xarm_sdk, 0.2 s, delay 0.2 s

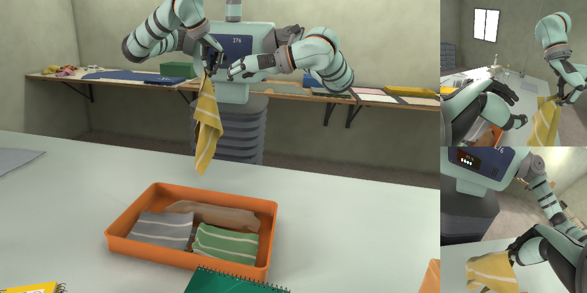R 408 16 361, -6 -15 -99, -64 76 -8, 0, tips 11 39 103, 18 41 105, 3 41 107. L 510 126 370, -61 -60 -52, -67 74 -7, 28, tips 13 -19 104, 18 -60 105, 4 -61 105. Base. Camera 1253 263 470, -90 -22 -37, -25 97 3
right.set_servo_cartesian([408.4, 15.5, 360.6, -175.6, -8.2, -140.7])
right.set_gripper_position(0)
right.move_thumb(11.5, 39.4, 103.2)
right.move_index(18.3, 41.4, 105.3)
right.move_middle(2.7, 41.2, 107.1)
left.set_servo_cartesian([510.3, 126.0, 370.2, -172.3, -58.5, -144.4])
left.set_gripper_position(298)
left.move_thumb(13.0, -19.4, 104.2)
left.move_index(17.9, -60.0, 104.8)
left.move_middle(3.7, -60.6, 104.9)
base.move(0.0, 0.0, 0.0)

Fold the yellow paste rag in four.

right.set_servo_cartesian([408.5, 15.2, 360.6, -175.7, -8.2, -140.6])
right.set_gripper_position(3)
right.move_thumb(17.9, 70.5, 82.7)
right.move_index(14.7, 16.4, 90.6)
right.move_middle(4.7, 26.0, 97.8)
left.set_servo_cartesian([512.5, 88.9, 379.8, -175.9, -53.9, -150.8])
left.set_gripper_position(273)
left.move_thumb(12.4, -18.9, 104.7)
left.move_index(17.4, -59.1, 105.5)
left.move_middle(3.7, -59.4, 105.5)
